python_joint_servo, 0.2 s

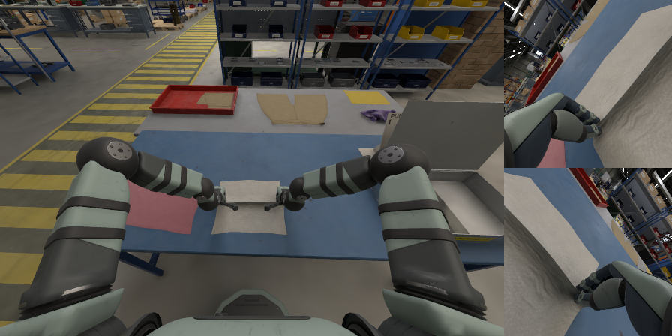R joints 104 19 40 106 37 35 -11, 513 -122 25, 0 0 -100, 100 1 0, 0, tips 12 30 106, 21 41 105, 6 42 107, -8 34 52. L joints 107 15 34 106 34 33 -6, 513 131 25, 0 1 -100, -100 -1 0, 0, tips 13 -30 106, 20 -42 106, 6 -42 106, -8 -34 52. Torso joints 803. Base. Head 0 49. Camera 136 0 684, 66 0 -75, 0 -100 0
right.servo_j([1.819, 0.328, 0.703, 1.851, 0.644, 0.612, -0.185])
right.gripper.move(0.000)
right.move_thumb(0.012, 0.030, 0.106)
right.move_index(0.021, 0.041, 0.105)
right.move_middle(0.006, 0.042, 0.107)
right.move_ring(-0.008, 0.034, 0.052)
left.servo_j([1.875, 0.265, 0.601, 1.859, 0.594, 0.582, -0.106])
left.gripper.move(0.000)
left.move_thumb(0.013, -0.030, 0.106)
left.move_index(0.020, -0.042, 0.106)
left.move_middle(0.006, -0.042, 0.106)
left.move_ring(-0.008, -0.034, 0.052)
torso.move(0.803)
base.move(0.000, 0.000, 0.000)
head.move(0.001, 0.849)

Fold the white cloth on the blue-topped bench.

right.servo_j([1.870, 0.338, 0.718, 1.890, 0.682, 0.590, -0.159])
right.move_thumb(0.014, 0.048, 0.100)
right.move_index(0.018, 0.033, 0.102)
right.move_middle(0.004, 0.033, 0.102)
right.move_ring(-0.008, 0.034, 0.050)
left.servo_j([1.928, 0.277, 0.613, 1.900, 0.626, 0.560, -0.084])
left.move_thumb(0.014, -0.046, 0.101)
left.move_index(0.018, -0.035, 0.103)
left.move_middle(0.005, -0.034, 0.102)
left.move_ring(-0.008, -0.034, 0.050)
